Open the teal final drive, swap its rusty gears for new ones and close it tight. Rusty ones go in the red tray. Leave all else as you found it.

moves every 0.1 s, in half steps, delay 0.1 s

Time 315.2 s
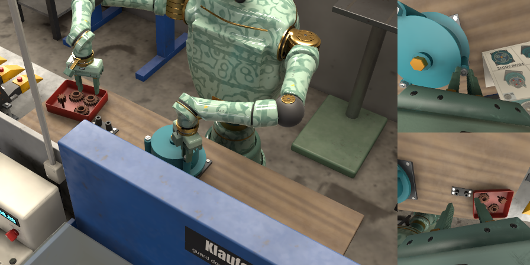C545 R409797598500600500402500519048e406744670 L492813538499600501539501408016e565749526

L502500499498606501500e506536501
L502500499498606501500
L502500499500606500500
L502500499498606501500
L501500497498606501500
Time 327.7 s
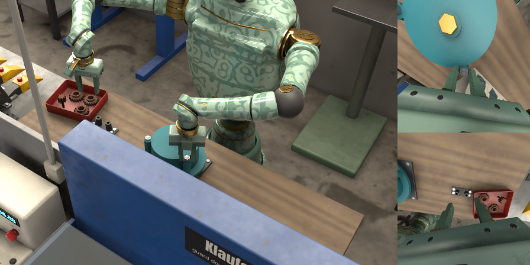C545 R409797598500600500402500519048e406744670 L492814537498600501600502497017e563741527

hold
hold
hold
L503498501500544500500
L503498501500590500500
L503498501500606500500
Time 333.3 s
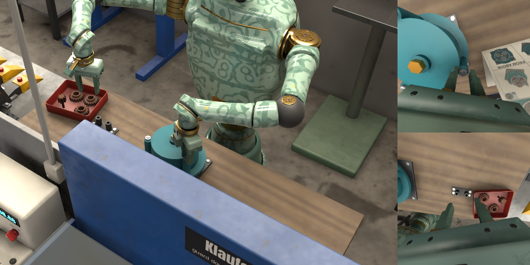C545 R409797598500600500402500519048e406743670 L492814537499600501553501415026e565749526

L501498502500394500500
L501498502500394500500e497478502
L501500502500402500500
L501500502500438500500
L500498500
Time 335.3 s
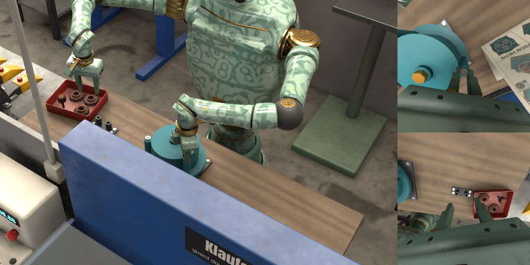C545 R408797598500600500402500519048e406744670 L492814538499600501509501400016e565752526

L503500498498606501500
L502500496500608500500
L502500496500608500500
L502500496498606501500
L502500496498606501500
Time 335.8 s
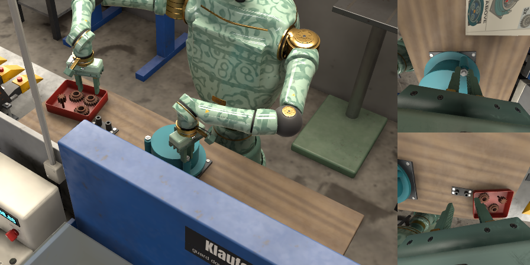C545 R409797598500600500402500519048e406744670 L492814538499600501420500440016e565759526

L501500494498608501500
L501500494498608501500e500534507
L501500494498606501500
L501500494498600501500
L499500496498562501500
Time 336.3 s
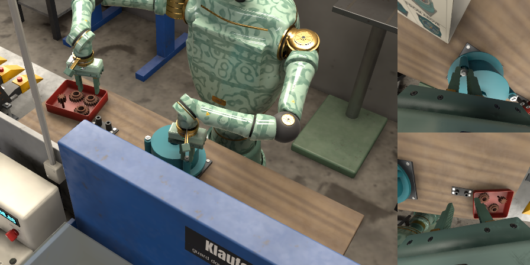C545 R409797598500600500402500519048e406743670 L493814538499600502406499535016e565767528

L499500496498522501500
hold
hold
L499500496498508501500
L499500496498518501500
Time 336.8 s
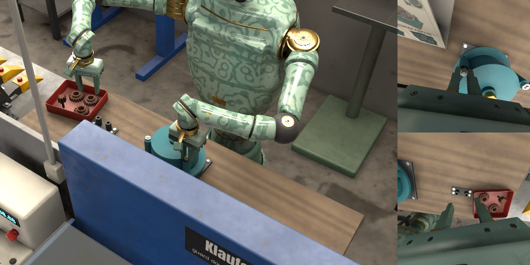C545 R409797598500600500402500519048e406743670 L493814538499600502415499553016e565769529

L499500496498522501500
L499500496498522501500
L499500496498522501500
L498500494498522501500
L498500494498524501500
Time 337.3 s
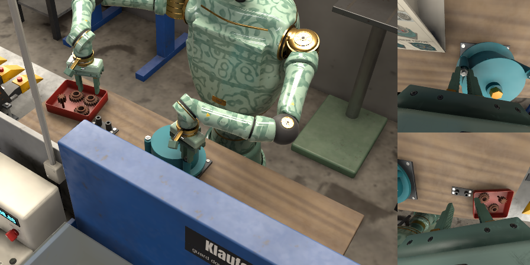C545 R409797598500600500402500519048e406743670 L493814538499600502428498569016e565770529

L499500496498524501500
L499500496498518501500
L499500496498512501500
L499500496498510501500
L500500500500498500500
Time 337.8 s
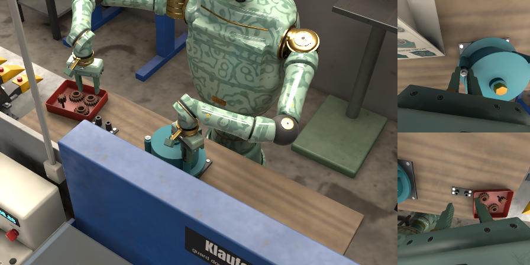C545 R409797598500600500402500519048e406743670 L493814538499600502440498580016e565771529

hold
hold
hold
hold
L500500500498500501510
hold
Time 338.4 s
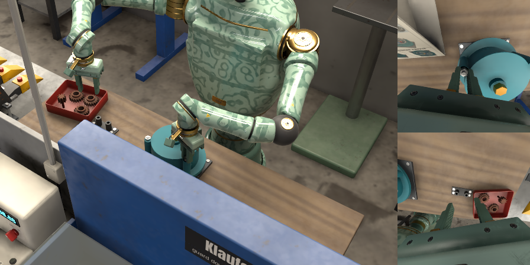C545 R409797598500600500402500519048e406743670 L493814538499600502438498579016e565771529

hold
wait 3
L503478501
L506458501500500500503
L514456507
L526464514500500500507
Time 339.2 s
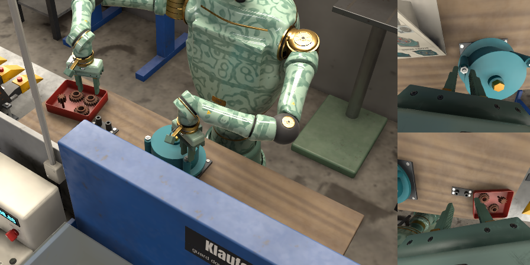C545 R409797598500600500402500519048e406743670 L493810538499600501438498579029e565768528

L542472523
L559480531500500500514
L583480541
L605476553502500499514
L615474558e588476492
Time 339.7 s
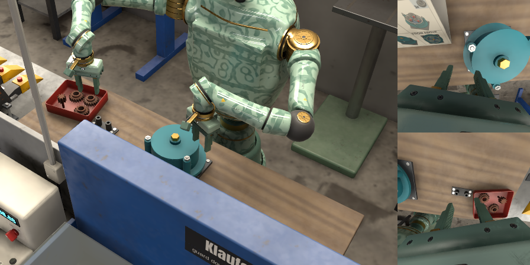C545 R409797598500600500402500519048e406743670 L507802545498600500438499579050e577761525

L611476556502500499506
L587482545
L560486532
L531492518
hold
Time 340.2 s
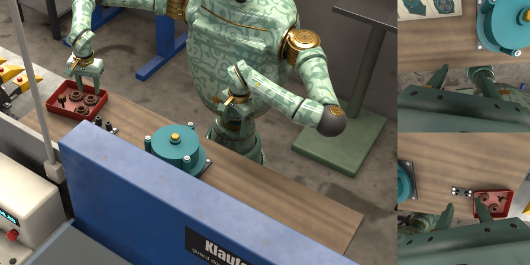C545 R409797598500600500402500519048e406744670 L532797557498600500439498579070e597755524

hold
L500500500
hold
hold
hold
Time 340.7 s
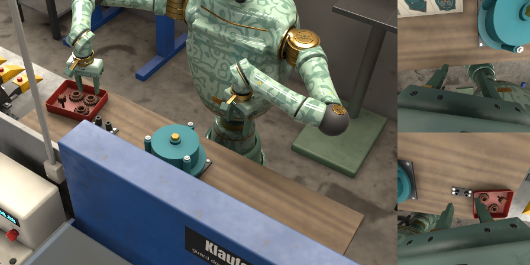C545 R409797598500600500402500519048e406744670 L533796558498600501439498579070e597755524

hold
hold
hold
hold
hold
